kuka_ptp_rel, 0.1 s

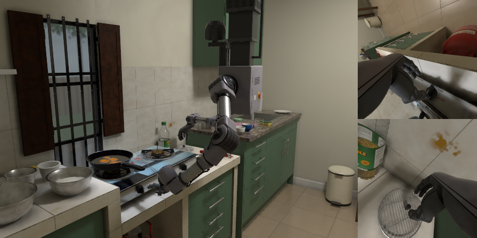R joints 27 21 61 19 -52 0, 606 -478 859, 0 0 -100, 98 -18 0, 44, tips 15 18 124, 23 76 125, 5 76 125, -13 77 122, -34 77 109. L joints -39 51 83 -47 41 -40, 315 436 851, 92 -13 -38, 33 78 53, 42, tips 14 -18 124, 23 -76 125, 5 -76 125, -13 -76 122, -34 -76 109. Torso joints 538. Base. Camera -427 1557 1469, 46 -87 -19, -88 -47 -1

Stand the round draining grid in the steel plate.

R: PTP_REL {A1 0.06, A2 0.00, A3 -0.06, A4 0.00, A5 0.02, A6 -0.03}
R: GRIP(44.2)
L: PTP_REL {A1 0.06, A2 -0.03, A3 -0.01, A4 -0.06, A5 0.01, A6 0.05}
L: GRIP(42.6)
